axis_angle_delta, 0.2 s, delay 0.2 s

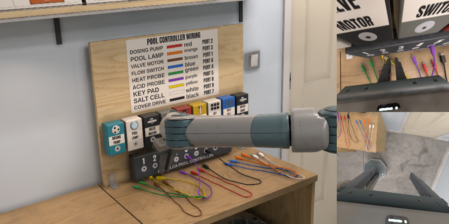R 424 -378 560, 0 0 -100, 0 -100 0, 128. L 799 357 47, 42 0 -91, -1 -100 0, 15. Base. Camera -643 1184 783, 82 -49 -29, -53 -85 -5

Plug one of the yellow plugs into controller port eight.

right position: 0.0 0.0 0.0; rotation: 0.99 -0.14 0.00 0.1
left position: -2.5 -1.2 -1.8; rotation: -0.11 -0.09 0.99 3.1; gripper: 2.5
base: 0.0 0.0 0.0
